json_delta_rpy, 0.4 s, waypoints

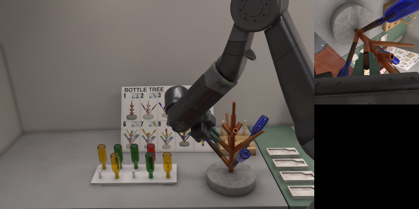R 484 -107 215, -19 -64 -74, 49 -72 50, 9. Base. Camera -10 685 712, 64 -67 -37, -73 -68 -5

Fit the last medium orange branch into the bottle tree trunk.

{"arm": {"position": {"x": 0.3, "y": 0.2, "z": -0.5}, "rotation": {"roll": 0.1, "pitch": 0.1, "yaw": 0.0}, "grip": 0.25}, "base": {"forward": -0.1, "left": 0.0, "turn_left": 0.0}}
